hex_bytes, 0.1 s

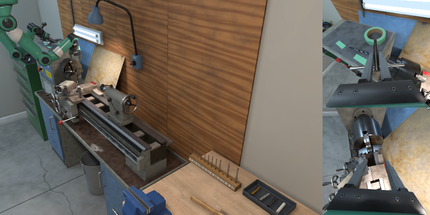R -671 586 2000, -17 79 59, 92 -9 38, 54. L -907 486 2192, 23 59 78, 95 3 -30, 15. Base. Camera 919, 0 45 89, 100 0 0

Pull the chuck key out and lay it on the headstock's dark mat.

7FD8008658847C178E7678A671C8D48987CE783FFF800800800
